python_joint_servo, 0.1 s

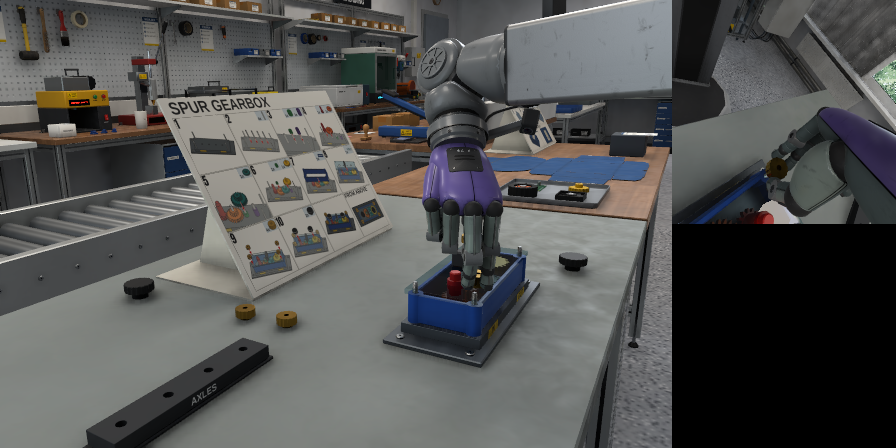R joints 3 86 216 25 -114 -136, 651 30 938, 0 0 -100, -73 68 0, 17, tips 15 30 122, 24 63 123, 5 61 123, -8 29 65, -17 31 56. Torso joints 692. Base. Camera 304 483 1137, 77 -59 -25, -62 -79 -2
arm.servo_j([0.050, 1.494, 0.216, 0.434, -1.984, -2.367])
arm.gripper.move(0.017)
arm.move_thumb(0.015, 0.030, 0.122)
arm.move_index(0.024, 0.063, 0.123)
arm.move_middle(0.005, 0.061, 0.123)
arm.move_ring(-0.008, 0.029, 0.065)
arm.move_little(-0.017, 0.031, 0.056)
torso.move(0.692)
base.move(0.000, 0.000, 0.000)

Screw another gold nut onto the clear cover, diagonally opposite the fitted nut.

arm.gripper.move(0.002)
arm.move_thumb(0.016, 0.040, 0.119)
arm.move_index(0.023, 0.057, 0.122)
arm.move_middle(0.006, 0.059, 0.122)
arm.move_ring(-0.008, 0.029, 0.063)
arm.move_little(-0.016, 0.031, 0.057)
